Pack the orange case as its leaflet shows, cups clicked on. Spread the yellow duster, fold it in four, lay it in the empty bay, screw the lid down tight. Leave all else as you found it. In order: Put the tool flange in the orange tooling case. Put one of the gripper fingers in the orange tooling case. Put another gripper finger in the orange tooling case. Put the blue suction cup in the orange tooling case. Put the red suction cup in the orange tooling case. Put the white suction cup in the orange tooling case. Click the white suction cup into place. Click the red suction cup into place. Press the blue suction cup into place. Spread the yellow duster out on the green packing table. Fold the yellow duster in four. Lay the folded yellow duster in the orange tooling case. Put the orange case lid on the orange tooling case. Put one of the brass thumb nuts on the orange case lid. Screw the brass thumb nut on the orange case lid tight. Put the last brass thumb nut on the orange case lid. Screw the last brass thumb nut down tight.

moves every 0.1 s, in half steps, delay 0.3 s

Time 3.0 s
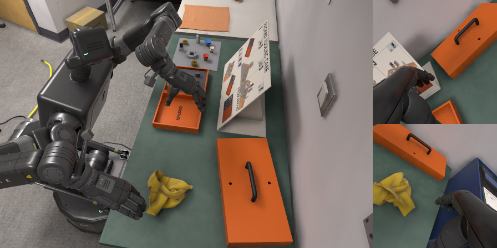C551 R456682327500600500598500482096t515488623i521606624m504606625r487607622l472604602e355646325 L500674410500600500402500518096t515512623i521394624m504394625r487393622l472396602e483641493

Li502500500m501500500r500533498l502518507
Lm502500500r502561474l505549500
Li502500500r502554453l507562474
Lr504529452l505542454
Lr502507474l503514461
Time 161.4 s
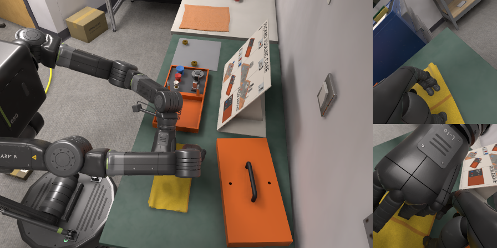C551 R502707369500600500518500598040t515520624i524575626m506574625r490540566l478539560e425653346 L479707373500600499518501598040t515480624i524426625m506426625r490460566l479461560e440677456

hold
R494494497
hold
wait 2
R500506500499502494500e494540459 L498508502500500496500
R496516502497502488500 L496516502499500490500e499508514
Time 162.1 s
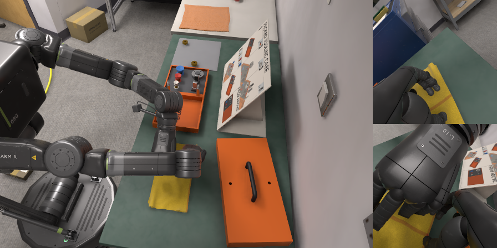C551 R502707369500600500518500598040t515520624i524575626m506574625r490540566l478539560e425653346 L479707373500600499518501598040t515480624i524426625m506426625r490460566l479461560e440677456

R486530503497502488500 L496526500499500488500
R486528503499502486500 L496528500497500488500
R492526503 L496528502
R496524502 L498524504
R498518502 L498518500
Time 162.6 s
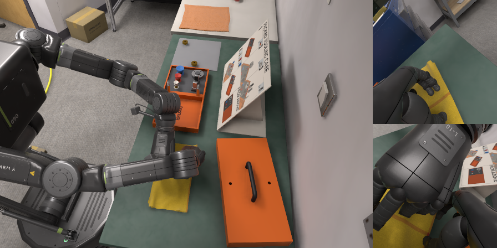C551 R502710369507600498519501598040t515520624i524575626m506574625r490540566l478539560e421667332 L479710373506600499518500598040t515480624i524426625m506426625r490460566l479461560e439680459

R498514500 L498514500
R496508500
hold
hold
Rt500503500i500498500m500498500 L498506502t500497500i500501501m500502500
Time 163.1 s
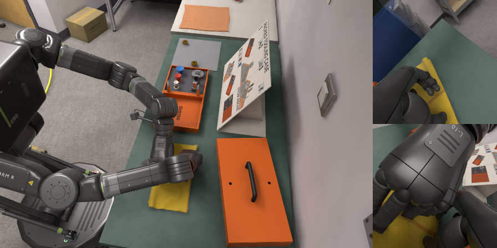C551 R502715369510599499520499598040t515520624i524574626m506574625r490540566l478539560e420669332 L479715374509600497518501598039t515480624i524426625m506426625r490460566l479461560e438682459

R498506498498500500500t500506500i500495500m500495500 Lt500494500i500503501m500505500
Li500504500
Rt500505500i500495500m500495500 Lt500495500i500505500m500505500
R496508498t500504500i500495500m500495500 Lt500496500i500505500m500505500
Rt500504500i500495500m500495500 Lt500496500i500505500m500505500
Rt500504500i500494500m500495500 Lt500496500i500505500m500505500
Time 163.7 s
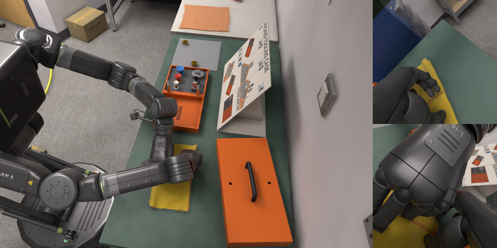C551 R502715370511599499520499598032t515523624i523572626m506570625r490540566l478539560e420669332 L479715373508600497518502598032t515476624i523428626m506430625r490460566l479461560e438682459

Rt500505500i500494500m500495500 Lt500496500i500506500m500505500
Rt500505500i500494500m500495500 Lt500496500m500505500
Rt501505500i500494500m500495500 Lt500496500i500506500m500505500
Rt501505500i500494500m500495500 Lt500496500i500506500m500505500
Rt500505500i500493500m500495500 Lt500496500i500506500m500505500
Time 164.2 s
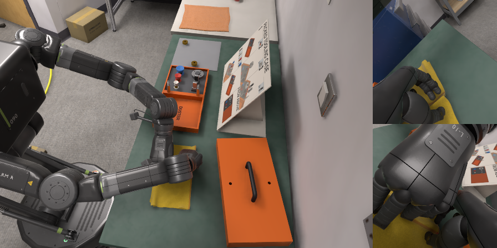C551 R502715370511599499520499598019t514529625i523565626m506562625r490540566l478539560e420669332 L479715373508600497518502598019t515470624i523434626m506438625r490460566l479461560e438682459

Rt500505500i500493500m500494500 Lt500496500i500506500m500505500
Rt500506499i500498499m500493499 Lt500495500i500506500m500506500
Rt500507499m500492499 Lt500495500i500507500m500506500
Rt500506499m500494499 Lt500494499i500501499m500506499
Rt500506500m500494499 Lt500493499m500506499
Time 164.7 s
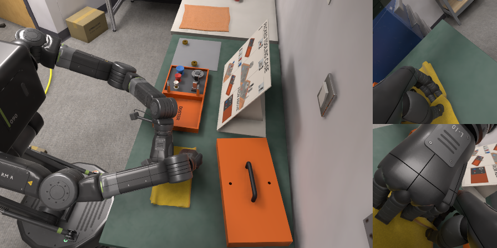C551 R502714370511599499520499598007t515535625i523558627m506555626r490540566l478539560e420669332 L479715373508600497518502598006t515464625i523441626m506445626r490460566l479461560e438682459

Rt500507498i500496499m500496498 Lt501494498i500506498m500504498
R498508498t501514495i499492498m499492496r500500497l501500498 Lt501487496i499510498m499506496r500500498l500500498
Rt502521492i498489497m499488494 Lt502481493i498512497m499509494r500500497
Rr500500497l501500497 Lt502479492i497511496m499510494r500500497l501500497
Rr500500497l501500497 Lm499510495r500500497l501499497
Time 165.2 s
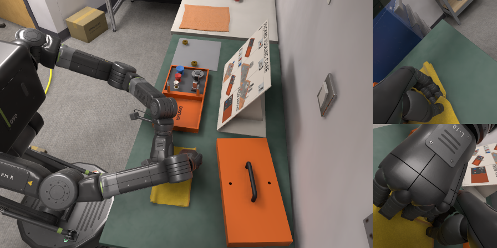C551 R502715370511599498520499598002t515538625i524557625m507552627r490540566l479539560e420669332 L479715373509600497518501598002t515464625i524445626m507449627r490460566l479461560e439682459

Rm496489494r500500497 Lr500500497
Rr500500497l500500498 Lr500500497l500500498
Rr500500497l500500498 Lr500500497l500500498
Rl500500498 Ll500500498
Rr500501497l500501498 Lr500499497l500499498
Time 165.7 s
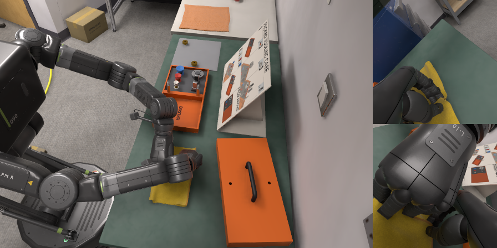C551 R502715370511599498520500598000t516538625i523554625m507551627r490540561l479539555e420669332 L479715373509600497518501598000t514463625i524447626m507449626r490460561l479460555e439682459

R498502500l500501498 L498502502l500499498
R498492500 L498494502
R498476500r500501499l500501499 L498478502r500499499l500499499
R498458500 L498460502l500499499
R496452500r499502499l500501499 L496452502r499499499
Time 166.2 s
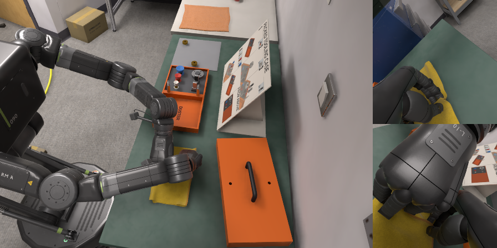C551 R502715369511599498520500598000t516539625i523554625m505551626r490540557l479540552e420669332 L479715373509600498518501598000t514463625i524447626m507449626r490459558l479460552e439682459

R496460500 L496462502r499499499
R496476500 L498476500r500499499
Lr500499499
Rr500501500 L498496500
hold
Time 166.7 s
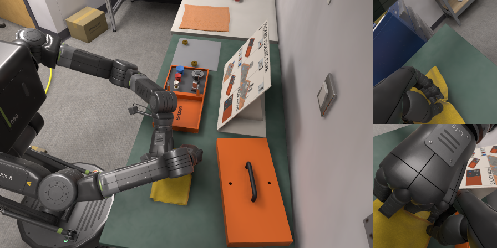C551 R502706369511599498520500598000t516539625i523554625m505550626r490542556l478541551e420666330 L479707374509600498518500598000t514463625i523447625m507449626r490458556l478458551e440678459

Lr500499500
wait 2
R498500502
hold
R498500502
hold
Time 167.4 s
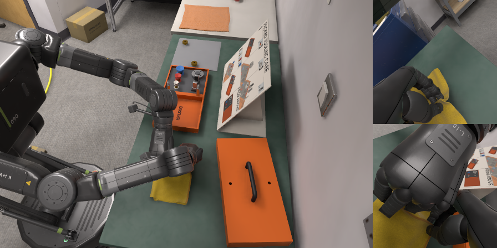C551 R502706369510599498520500598000t516539625i523554625m505550626r490543556l478541551e420666330 L479706374508600498518500598000t514463625i523447625m507449626r490457556l478458551e440678459

hold
R498496500 L498496500
R496482500500500502500 L496482502
R494462501502500504500 L494464501502500504500
R492438501501500508500 L492440503501500506500
R490424501501498510500 L490424503501500508500
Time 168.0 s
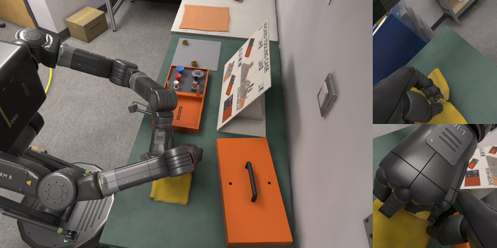C551 R502705369510599498520500598000t516539625i523554625m505550626r490543556l478541551e421665330 L479705374508600498518500598000t514463625i523447625m507449626r490457556l478458551e440678459

R484418503501498510500 L484418505501500508500
R475422506503498510500 L475422506501502508500
R457434508501500508500e495486469 L455434508501502506500
R437448511 L437448511502500504500e504488520
R417458513500500502500 L420458515
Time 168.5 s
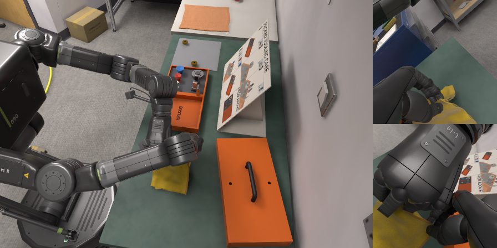C551 R499690370503600499519500598000t516539625i523554625m505550626r490543556l478541551e423657332 L476690374503600499518500598000t514463625i523447625m507449626r490457556l478458551e443671458

R408460516 L410460516
R406462518 L406460518
R406462518 L406460518
R418468515 L420466515
R439474511 L439474511
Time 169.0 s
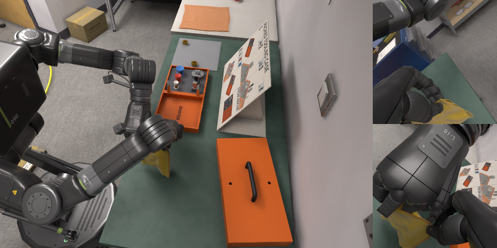C551 R480677373501600500519500598000t516539625i523554625m505550626r490543556l478541551e417662317 L457677378501600500518500598000t514463625i523447625m507449626r490457556l478458551e443669464

R463486507 L465486507
L486494505
hold
hold
hold
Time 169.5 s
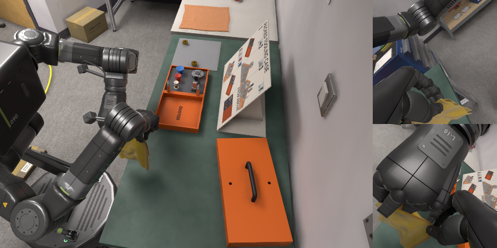C551 R467672376501600500519500598000t516539625i523554625m505550626r490543556l478541551e413664311 L444672380501600500518500598000t514463625i523447625m507449626r490457556l478458551e443668466

B501501500
B505508500
B512519500
B520531500
L505500510 B527541500
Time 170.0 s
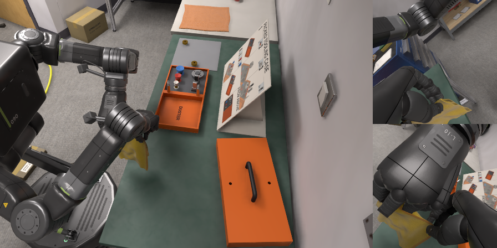C551 R467672376500600500519500598000t516539625i523554625m505550626r490543556l478541551e415664312 L445672381501600500518500598000t514463625i523447625m507449626r490457556l478458551e444668467

B531548500
B533551500
B532551501
B530548501
B527543500
